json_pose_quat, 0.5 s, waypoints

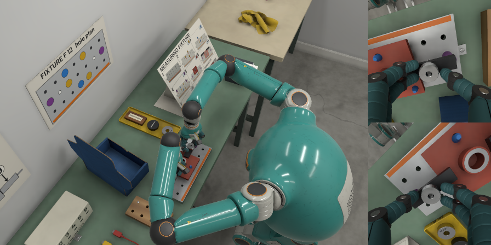R 421 44 79, 0 0 -100, 59 81 0, 33, tips 0 -25 146, 12 25 147, -12 24 147. L 423 206 78, 0 1 -100, 32 95 1, 32, tips 0 25 145, 12 -25 147, -12 -24 147. Base. Camera 81 766 1272, 28 -54 -79, -89 -45 -1
{"right": {"position": [0.421, 0.044, 0.079], "rotation": [0.000, -0.311, -0.950, 0.002], "gripper": 0.033, "thumb": [0.000, -0.025, 0.146], "index": [0.012, 0.025, 0.147], "middle": [-0.012, 0.024, 0.147]}, "left": {"position": [0.423, 0.206, 0.078], "rotation": [0.001, -0.161, -0.987, -0.004], "gripper": 0.032, "thumb": [0.000, 0.025, 0.145], "index": [0.012, -0.025, 0.147], "middle": [-0.012, -0.024, 0.147]}, "base": [0.000, 0.000, 0.000]}

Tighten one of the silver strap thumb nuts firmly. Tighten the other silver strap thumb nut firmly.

{"right": {"position": [0.422, 0.043, 0.079], "rotation": [0.003, 0.226, -0.974, 0.003]}, "left": {"rotation": [-0.004, 0.374, -0.927, -0.004], "index": [0.012, -0.024, 0.147], "middle": [-0.012, -0.025, 0.146]}}
